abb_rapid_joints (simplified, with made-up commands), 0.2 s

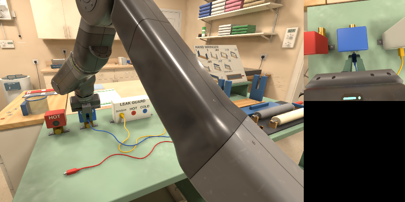R joints -38 54 61 -13 43 31, 686 359 952, 39 10 -91, 25 -97 0, 13. Torso joints 471. Camera -8 189 1260, 93 -17 -33, -18 -98 0
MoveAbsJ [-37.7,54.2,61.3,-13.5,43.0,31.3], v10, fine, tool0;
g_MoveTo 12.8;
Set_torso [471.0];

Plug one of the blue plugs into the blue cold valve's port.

MoveAbsJ [-37.4,55.1,59.5,-13.3,43.6,30.9], v40, fine, tool0;
g_MoveTo 0.0;
